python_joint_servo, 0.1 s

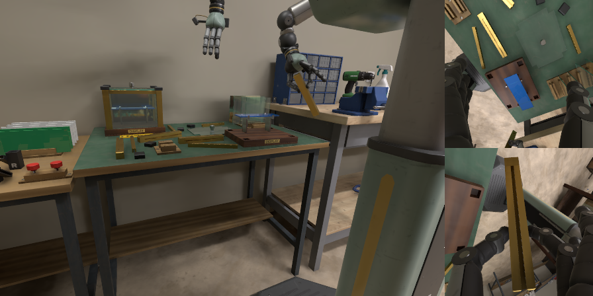R joints 107 24 -128 95 -73 46 -55, 411 -174 1015, -58 2 -81, -73 -45 51, 17, tips 0 -19 144, 23 78 145, 0 16 146, -23 78 145. L joints 123 13 -129 79 -67 35 -60, 621 136 1138, 2 4 -100, 84 -54 -1, 126, tips 0 76 145, 23 -74 147, 0 -74 147, -23 -74 147. Torso joints 826. Base. Camera -308 513 1027, 87 -40 -29, -41 -91 3
right.servo_j([1.867, 0.415, -2.233, 1.656, -1.281, 0.798, -0.958])
right.gripper.move(0.017)
right.move_thumb(0.000, -0.019, 0.144)
right.move_index(0.023, 0.078, 0.145)
right.move_middle(0.000, 0.016, 0.146)
right.move_ring(-0.023, 0.078, 0.145)
left.servo_j([2.141, 0.224, -2.257, 1.381, -1.171, 0.608, -1.051])
left.gripper.move(0.126)
left.move_thumb(0.000, 0.076, 0.145)
left.move_index(0.023, -0.074, 0.147)
left.move_middle(0.000, -0.074, 0.147)
left.move_ring(-0.023, -0.074, 0.147)
torso.move(0.826)
base.move(0.000, 0.000, 0.000)

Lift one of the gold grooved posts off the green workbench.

right.servo_j([1.875, 0.330, -2.314, 1.577, -1.245, 0.923, -1.263])
right.gripper.move(0.002)
right.move_thumb(0.000, 0.000, 0.136)
right.move_middle(0.000, -0.014, 0.131)
left.move_ring(-0.023, -0.073, 0.147)
